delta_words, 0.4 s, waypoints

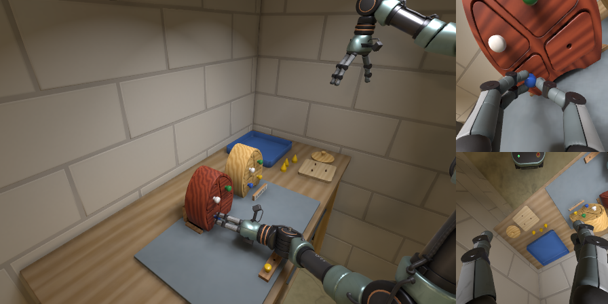R 454 171 888, 0 100 0, -95 0 -32, 126, tips 0 -75 146, 12 74 147, -12 74 147. L -18 588 610, -86 9 50, 41 71 57, 9, tips 0 14 144, 12 -13 146, -12 -12 146. Base. Camera 1520, 1 47 88, 100 -1 0

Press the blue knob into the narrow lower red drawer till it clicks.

R right 0 L left 9 up 1 away 6 close 9t500478488i500521490m500517492 B500500500
